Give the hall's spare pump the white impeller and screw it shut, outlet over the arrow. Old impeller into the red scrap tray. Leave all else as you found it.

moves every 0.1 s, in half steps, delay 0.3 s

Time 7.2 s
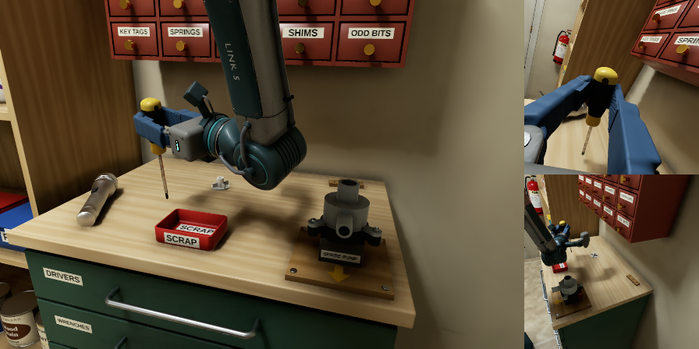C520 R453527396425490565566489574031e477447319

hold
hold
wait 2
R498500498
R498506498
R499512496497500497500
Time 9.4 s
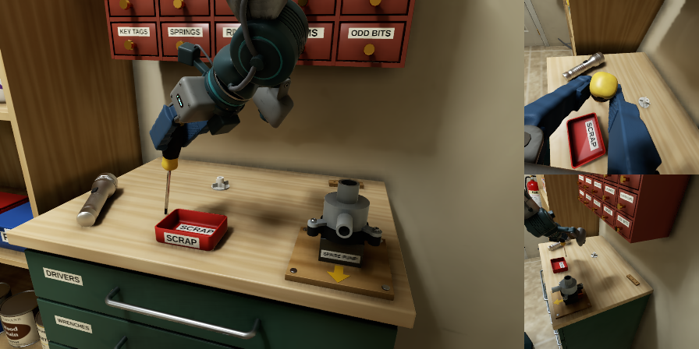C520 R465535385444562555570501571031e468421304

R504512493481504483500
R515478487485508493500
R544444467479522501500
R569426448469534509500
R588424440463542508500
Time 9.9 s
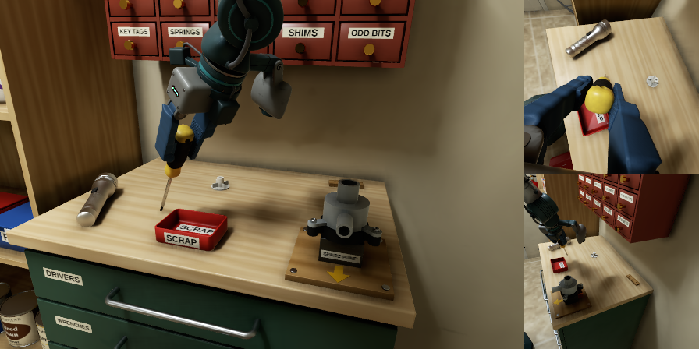C520 R469539382459582540572502569031e461416302

R594428439460546505500
R598432440461550501500
R598434438462552495500
R601438435461556491500
R599442434460564487500
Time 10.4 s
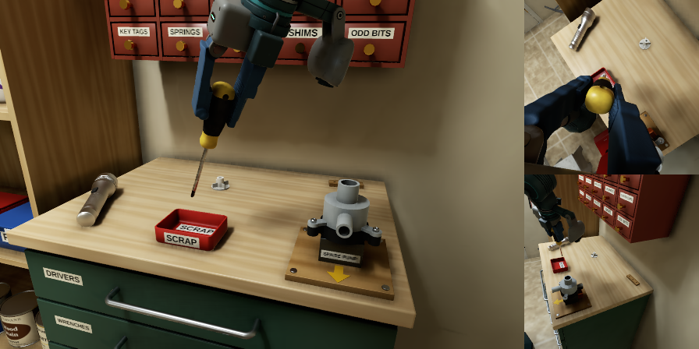C520 R489522369466590528590522537031e461409292

R591456443461574481500
R574470453465578475500
R548486468472564477500
R523496481481544483500
R508500492490522490500
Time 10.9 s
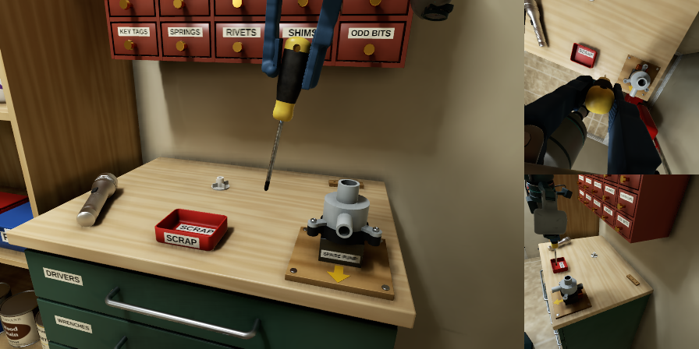C520 R515509354488599510596514474031e462405285

hold
hold
hold
hold
R510516492512500494500
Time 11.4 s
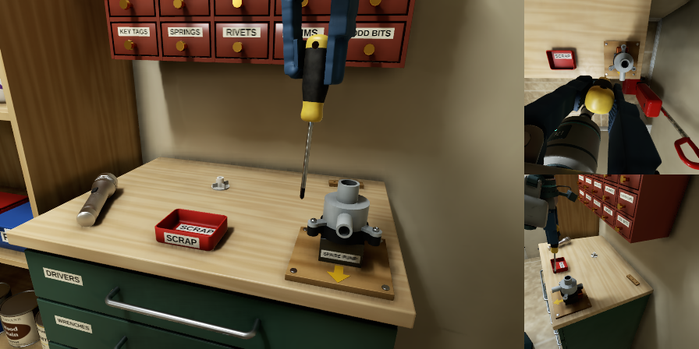C520 R520508351500600500586500448031e461405286

R523534489521500488500
R517532488519502490500
R504518491
R497510495
R497508497
R497504495
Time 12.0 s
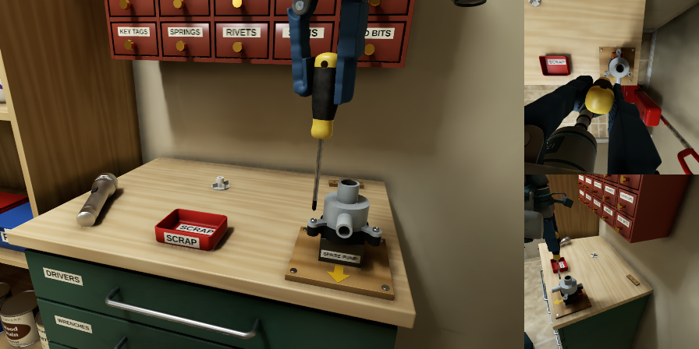C520 R523514349505599510585501448031e461404283

R497502495
R497504495
R495508495
R497506495
R497508493
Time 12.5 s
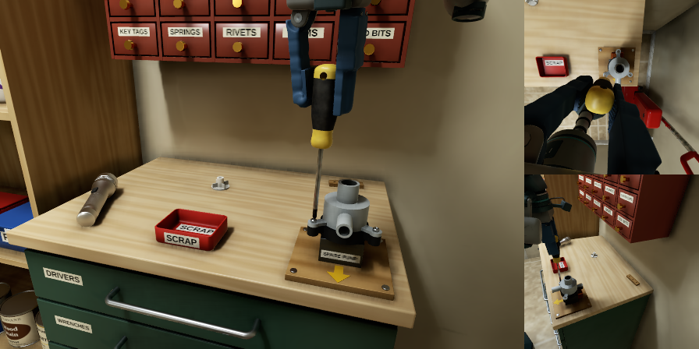C520 R523516349506599511585500448031e461404283

R497508495
hold
hold
R499506504498450500500
R500506510498402500500
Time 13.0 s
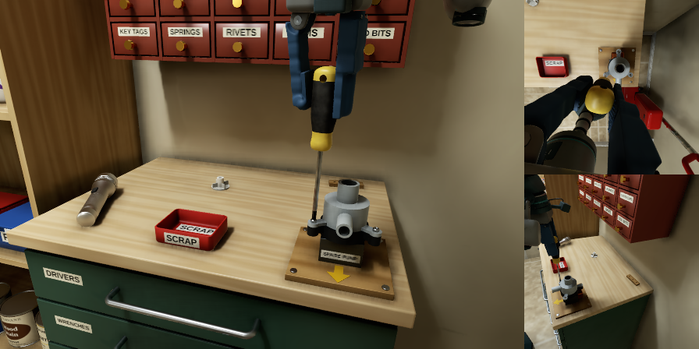C520 R523517349506599512585501448031e461404283

R499506512498382500500
R497504512500382498500
R493504511500380498500
R490504508500380498500
R488504508500380498500
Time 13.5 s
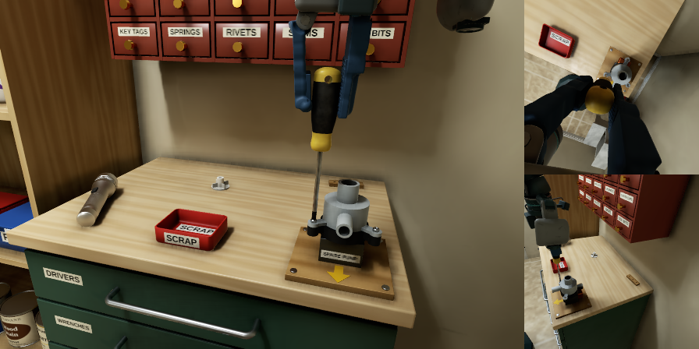C520 R523517351499599512600501500031e464406285

R487504505500380500500
R485504503500380500500
R484504500500380500500
R484504496500380500500
R485504494500380500500
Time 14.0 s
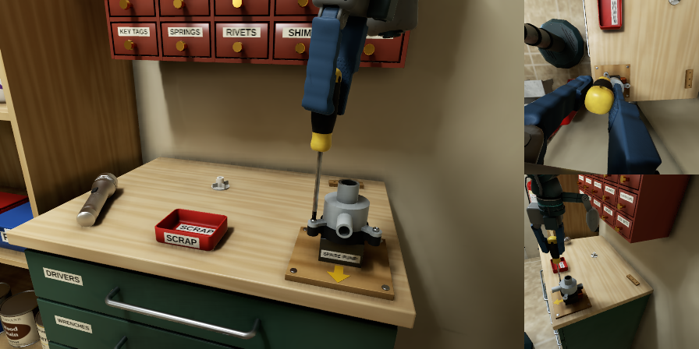C520 R521517354489599505546501589031e468411290

R486504491500380500500
R486504489500380500500
R487504485500380500500
R489504483500380500500
R494504482500380500500
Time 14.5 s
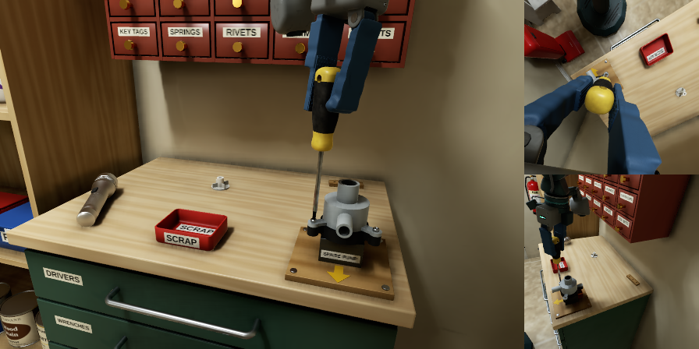C520 R518517354490599493443500582031e467413294

R496504483498380500500
R500504482498382498500
R502504482498382498500
R508504483498380500500
R509504486498380500500
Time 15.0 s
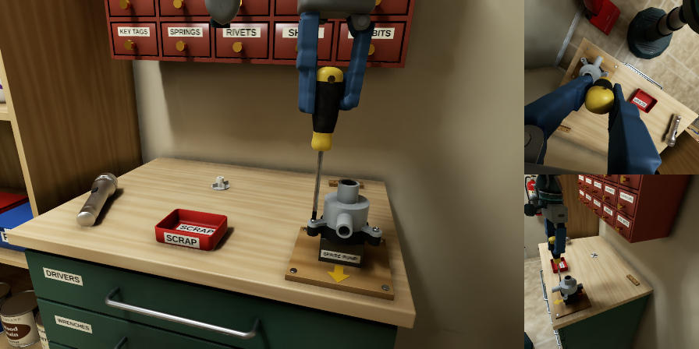C520 R516517351503599489403500477031e461408291

R511506488498380498500
R510506490499380496500
R512506494499380496500
R513504497498384498500
R513504499498404498500
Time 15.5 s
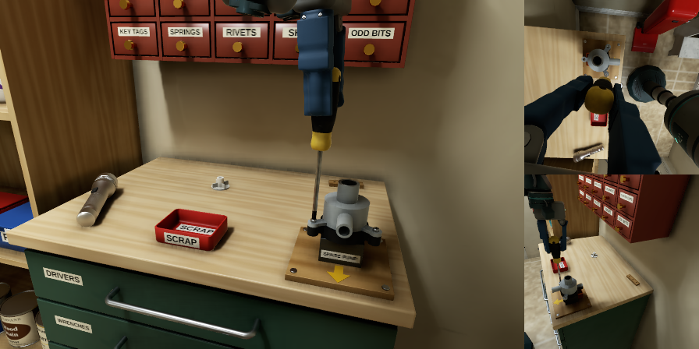C520 R518517348510599497464501407031e459405287

R509504498501428496500
R505504497501460496500
R501504496499484496500
hold
hold
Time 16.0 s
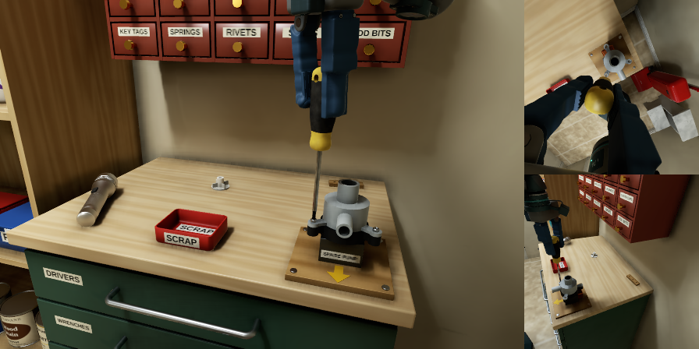C520 R521517348508599507553502415031e460404283

hold
R499494496498500500500
R498486498498508500500
R493484496498546500500
R485488494498586500500
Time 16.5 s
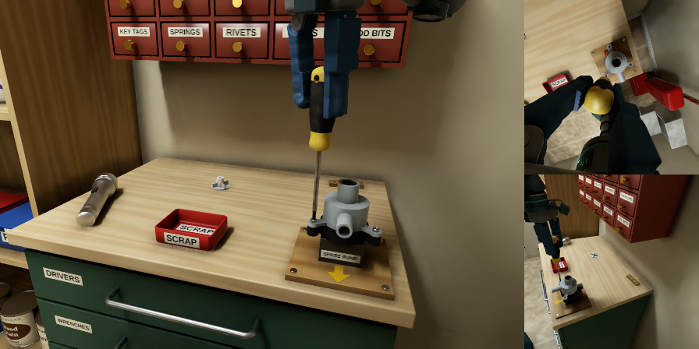C520 R521517348508599508559501419031e460403283

R481496496500608500500
R482498500500612500500
R485498505500612500500
R487496505500612502500
R488496508502612500500
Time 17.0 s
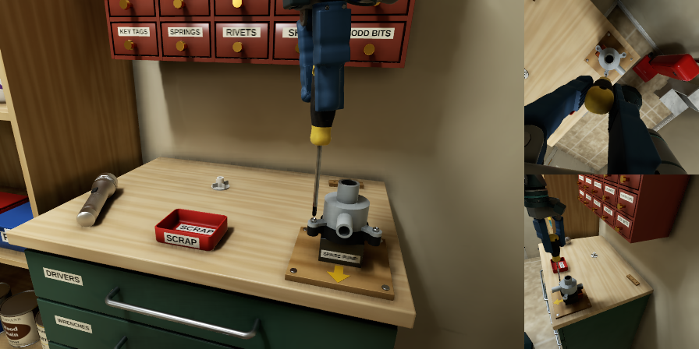C520 R519515347511599502510501401031e458403284

R490496508502612500500
R491498510500612500500
R495498511500612500500
R497498512500612500500
R502496511502612500500
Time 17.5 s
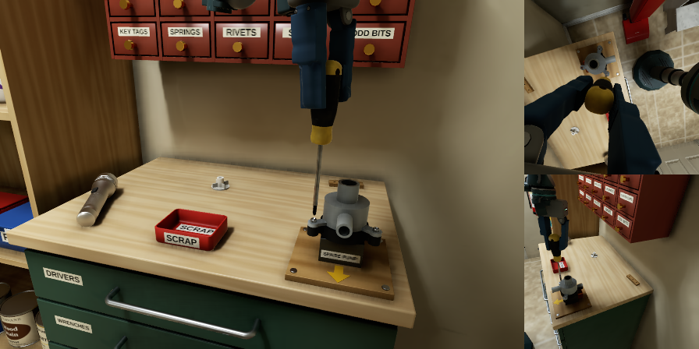C520 R516515350507599492420501440031e459406289

R504496511502612500500
R508496510500612500500
R508498508500612498500
R511498505500612498500
R512496501500610498500
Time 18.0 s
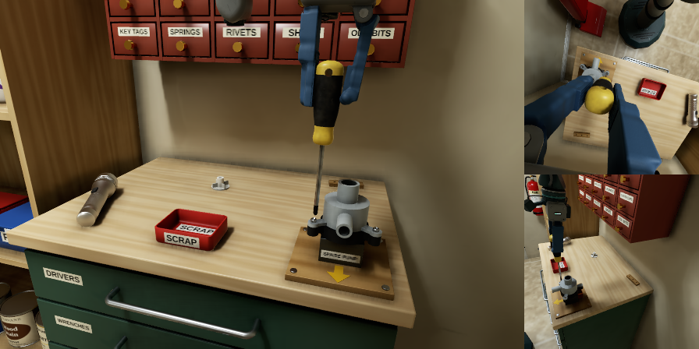C520 R517515354495599490412501547031e465412294

R513496499500610500500
R511496496500612498500
R512496492500612498500
R510496490500610498500
R509496488500610498500
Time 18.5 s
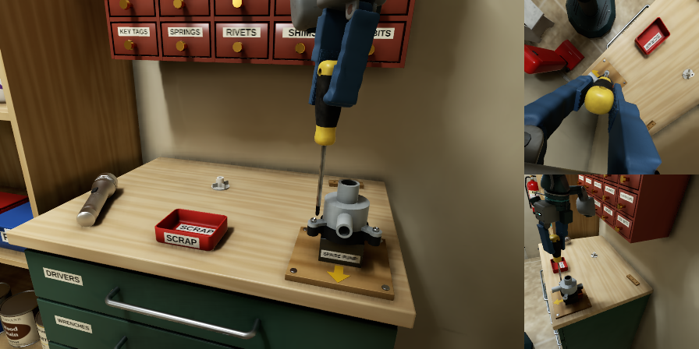C520 R520515355489599497483501599031e468412293

R506496485500612500500
R504496484500608500500
R501496486500592500500
R501498488500568500500
R500496492500538500500
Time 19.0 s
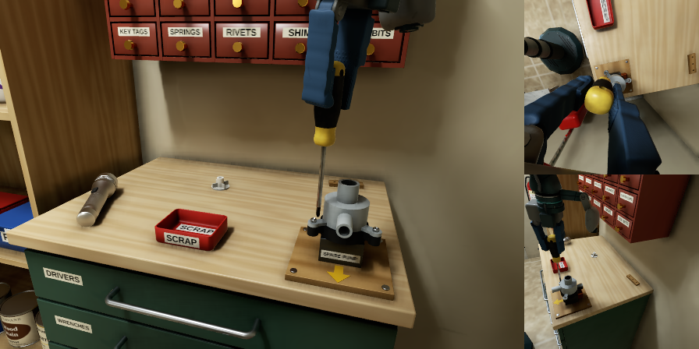C520 R523515353492599507576501565031e467409287

R499496496
R497498497498502500500
hold
hold
hold
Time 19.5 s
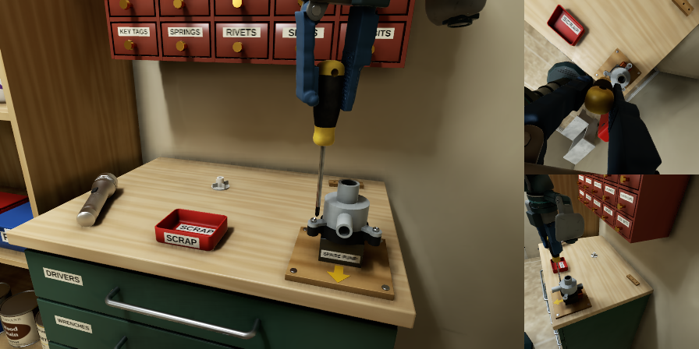C520 R524515351497599511598501519031e465407285

R497498497
R494502499502500502500
R494506499
R496508499500492502500
R495504503500454500500
R493502505500414500500
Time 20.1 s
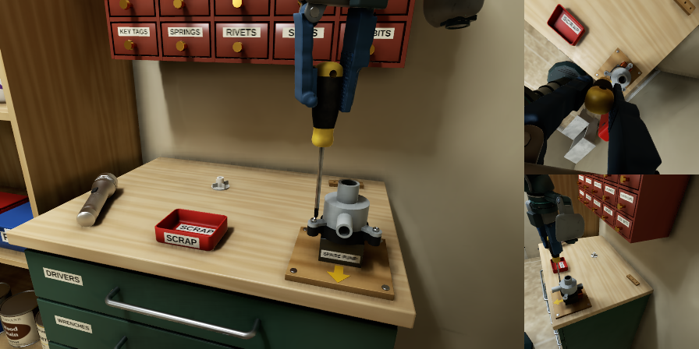C520 R523516351497599510598501519031e465407285

R490500506500392500500
R488500506498388500500
R485498503498386500500
R484498500500386500500
R484500498500388500500
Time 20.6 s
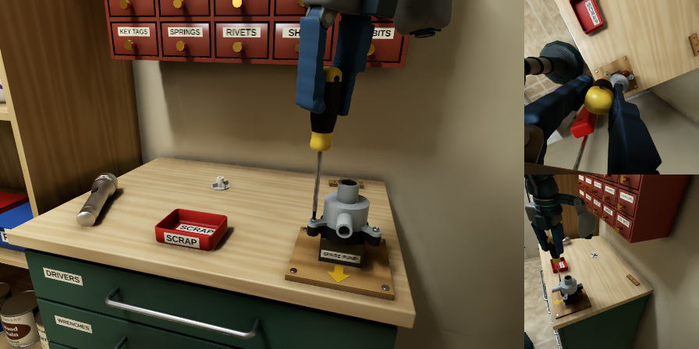C520 R522517353492599508576501565031e467409288

R484500496498388500500
R485500493498388500500
R486500491498388500500
R487500487498388500500
R489500485498386500500
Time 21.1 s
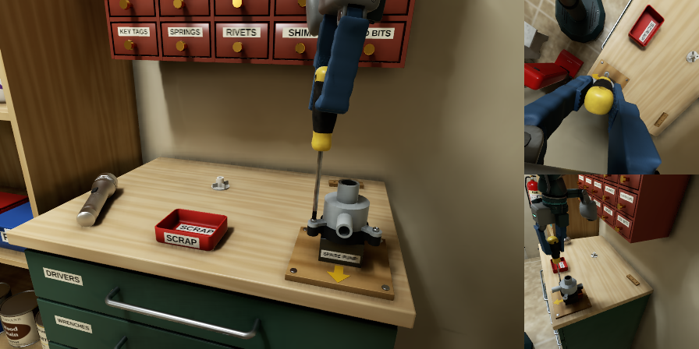C520 R519517355490599497484501599031e467412292

R491500484498386500500
R493500484496388499500
R498500483496390499500
R500500484498388500500
R502500482498388498500
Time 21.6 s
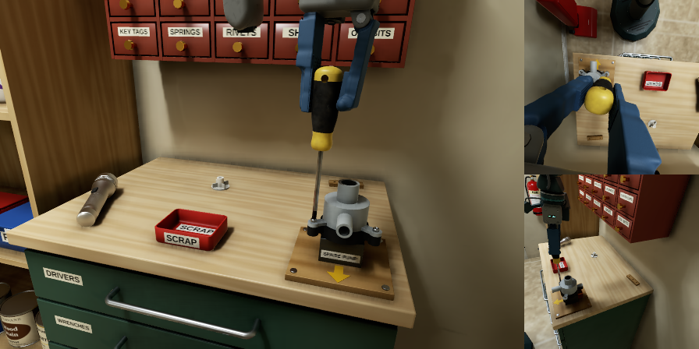C520 R516517352498600491407501537031e463410292

R504500484498388498500
R507500487498388498500
R511500488498388498500
R510500490498390498500
R512500492498390498500
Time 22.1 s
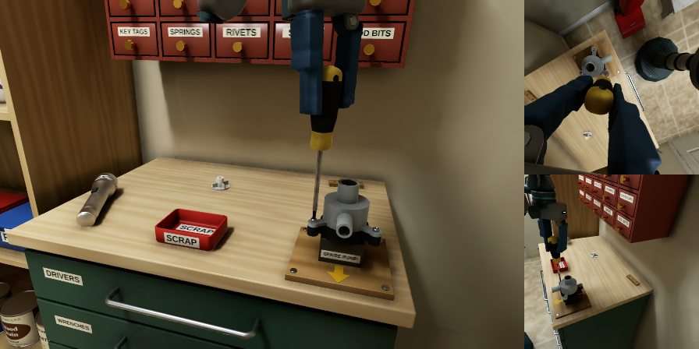C520 R516517349507600494420502439031e459406288

R511500496500388498500
R511500498500392498500
R508500500501410496500
R506500499500432498500
R504500499500462498500
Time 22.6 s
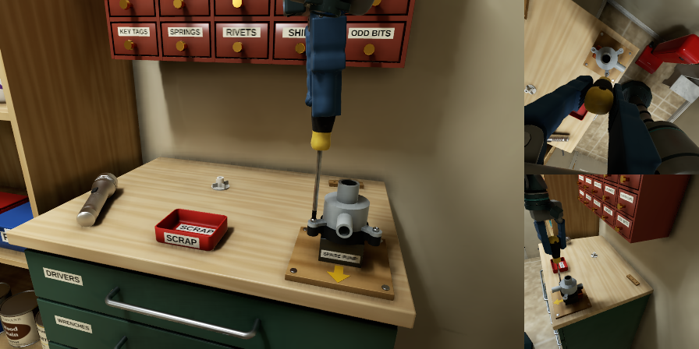C520 R520517347509600503510502401031e459404284

R500500498498486498500
hold
hold
hold
R498492498500502500500
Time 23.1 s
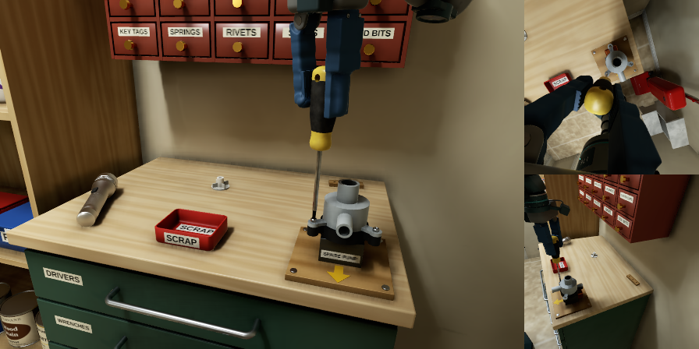C520 R521517348507599508559503419031e460404283

R498484498500510502500
R493484496498546502500
R487492493498586500500
R482496496500608500500
R482496498500612500500
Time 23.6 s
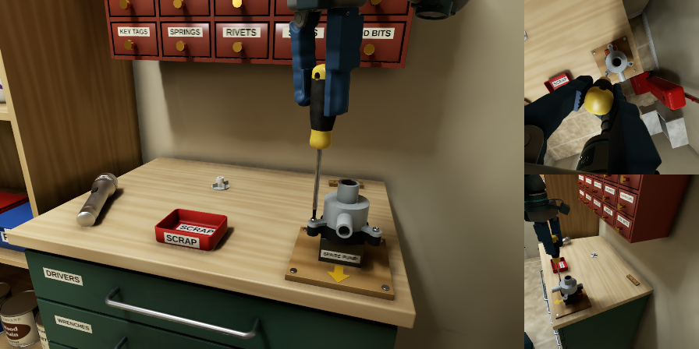C520 R521516348507600508557502418031e460403283

R485496501500612500500
R487498503500612500500
R487498505500612500500
R488496508500610500500
R490496510502610500500
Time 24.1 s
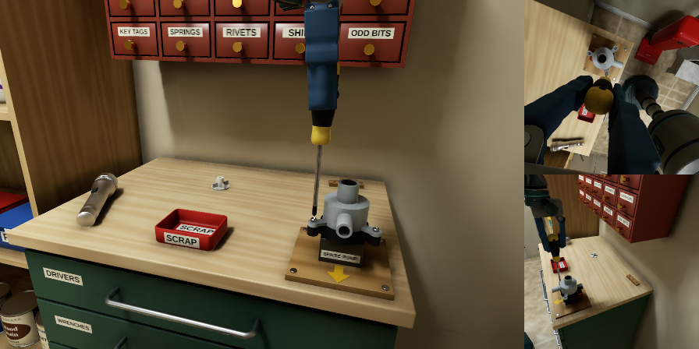C520 R518515348510600499470502405031e458403285

R493496511502612500500
R497496512500612500500
R500498510500612500500
R502498511500612500500
R504496509502612500500
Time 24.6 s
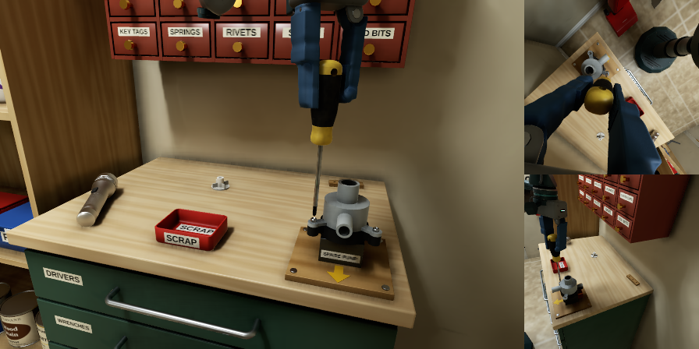C520 R516515350504600491403502476031e460407290

R506496508502612500500
R509496506500612500500
R512498503500612500500
R512498501500612498500
R511496498500612498500
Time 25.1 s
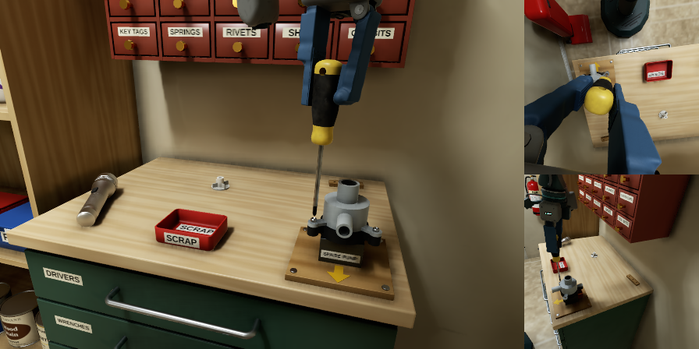C520 R517515354493599492437502578031e465411293

R511494496498610498500
R510496492500610500500
R510498490500612500500
R507498485500612500500
R505496487498608498500
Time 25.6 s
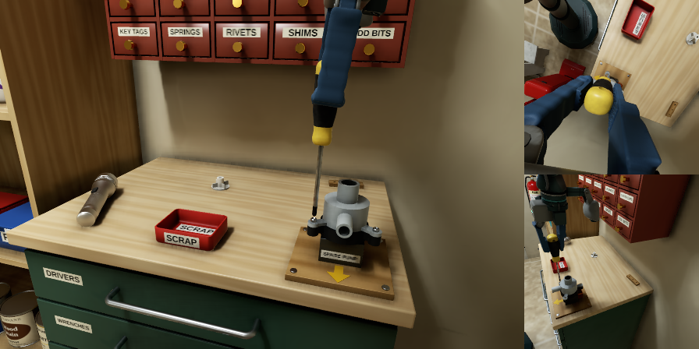C520 R520515354490599500524502597031e467411291

R503494488498590498500
R500496490498568500500
R500496492500538500500
R499498496500514500500
hold
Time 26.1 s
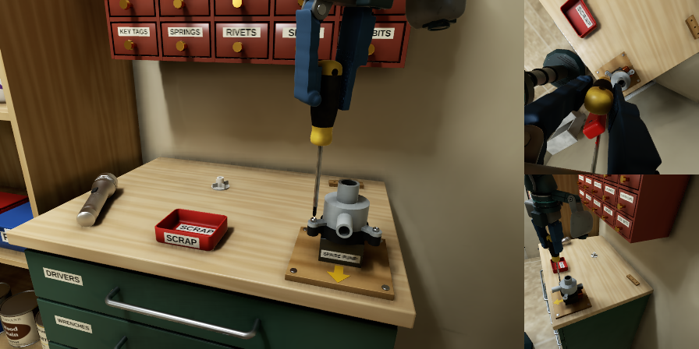C520 R523515352495600508593502536031e466408286

hold
R497496497500500500500
hold
hold
hold
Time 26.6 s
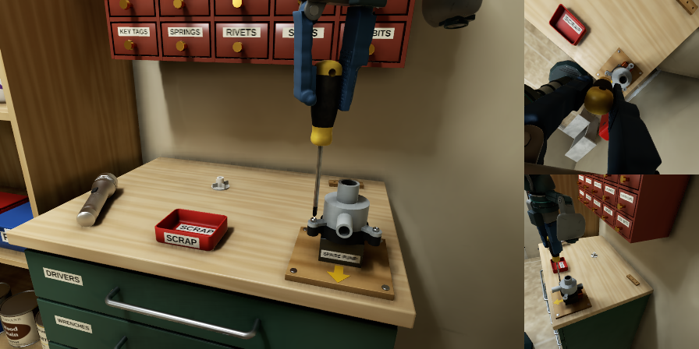C520 R523515351496600509598502519031e465407286

R498500498
R498504498
R498506498
R498506500500494500500
R496504501500456502500
R493502505500414502500
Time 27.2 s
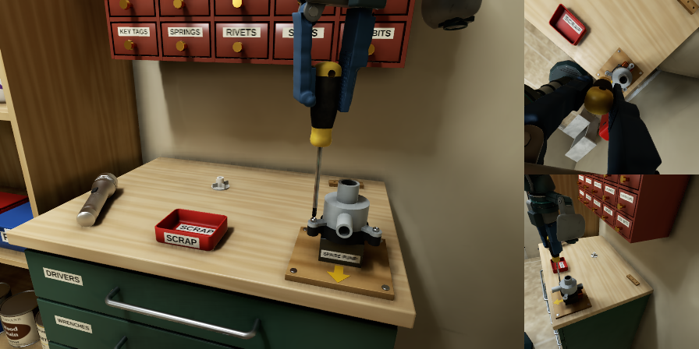C520 R523516351496600509598502519031e465407286

R490502508498392500500
R486502507498386500500
R485500505500386500500
R485500501500388502500
R484500496500388502500
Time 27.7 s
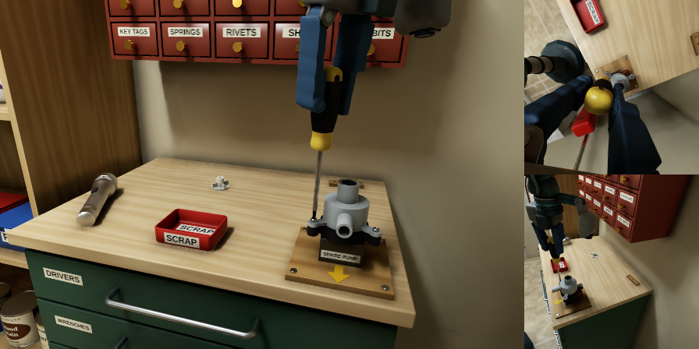C520 R522517353492600506576502565031e467410288

R482500496500388500500
R483500492500388500500
R484500490498388500500
R487500487498386502500
R489500485498386502500
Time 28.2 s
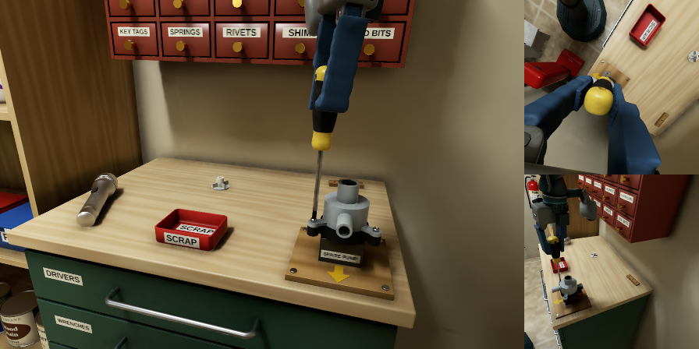C520 R519517355491600497484502599031e467412292

R491500484498388500500
R494500482498388500500
R496500483498388500500
R500500484496388499500
R502502484497388497500
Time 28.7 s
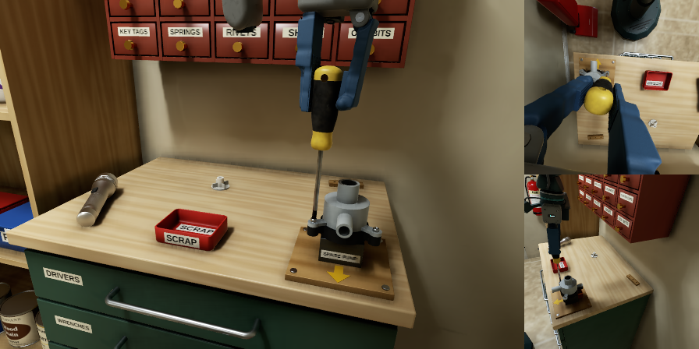C520 R516517352500600492404502527031e462409291

R504502482498388498500
R508502483498390498500
R509502486498390500500
R510502490498388498500
R512502492498388498500
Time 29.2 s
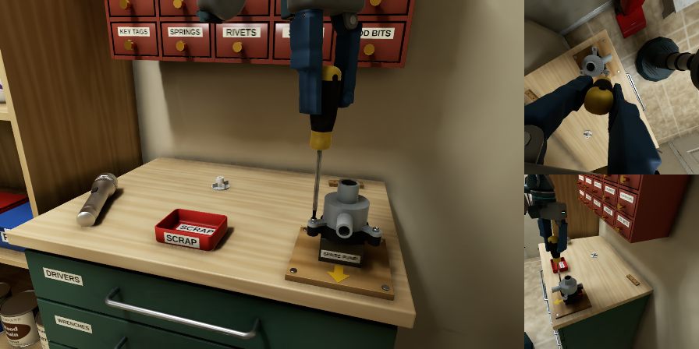C520 R516517349507600495421503439031e459405288

R511502496498388498500
R513502499498392498500
R510502500500410498500
R506502499500432498500
R502502498500462498500
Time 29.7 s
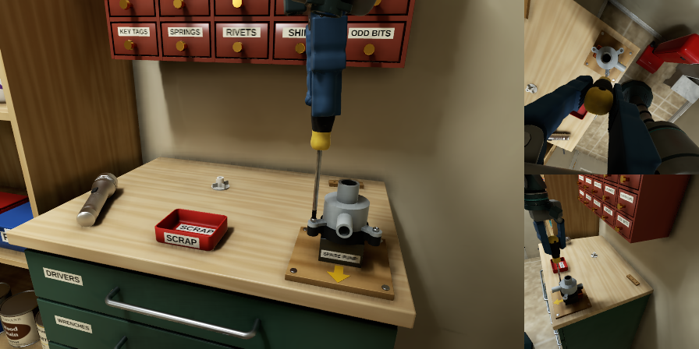C520 R520517347508600504511503401031e459404284

hold
hold
hold
hold
hold
